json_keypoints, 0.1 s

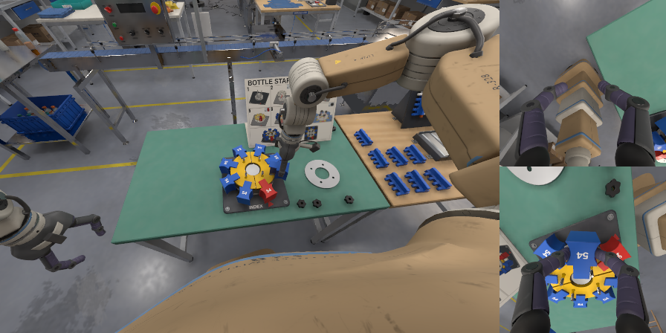R 380 -234 133, 1 0 -100, -84 54 0, 32, tips 0 -25 145, 0 23 146. L 289 347 152, 0 0 -100, 83 -56 0, 47, tips 0 32 146, 0 -32 146. Base. Head -17 54. Camera 87 -21 619, 55 -17 -82, -30 -95 0
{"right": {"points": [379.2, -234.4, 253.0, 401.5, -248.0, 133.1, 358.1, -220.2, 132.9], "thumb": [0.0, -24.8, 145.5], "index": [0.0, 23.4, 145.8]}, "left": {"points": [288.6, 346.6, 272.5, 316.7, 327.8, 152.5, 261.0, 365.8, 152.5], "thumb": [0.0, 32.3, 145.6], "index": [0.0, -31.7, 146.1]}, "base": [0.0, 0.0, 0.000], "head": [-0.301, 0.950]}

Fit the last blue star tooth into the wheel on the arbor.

{"right": {"points": [377.6, -234.9, 246.7, 394.7, -243.8, 126.9, 363.7, -224.3, 126.6], "thumb": [0.0, 0.3, 135.5], "index": [0.0, -12.6, 128.9]}, "left": {"points": [288.6, 346.5, 272.5, 316.8, 327.6, 152.6, 261.0, 365.6, 152.5], "thumb": [0.0, 32.2, 145.6]}, "head": [-0.299, 0.950]}
